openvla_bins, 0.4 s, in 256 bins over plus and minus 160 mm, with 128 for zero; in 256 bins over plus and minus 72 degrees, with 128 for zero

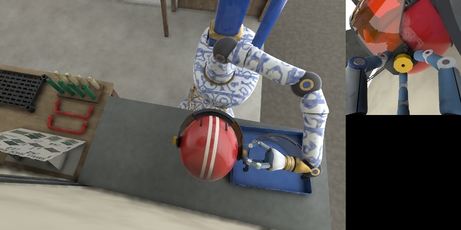R 293 161 792, -98 -19 12, -19 98 -3, 45, tips 0 -30 147, 26 15 146, -26 15 147. Base. Camera 1012, -4 -37 -93

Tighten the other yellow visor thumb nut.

128 128 128 210 144 118 80 128 128 128 128 128 128 128 128 128 128 128 128
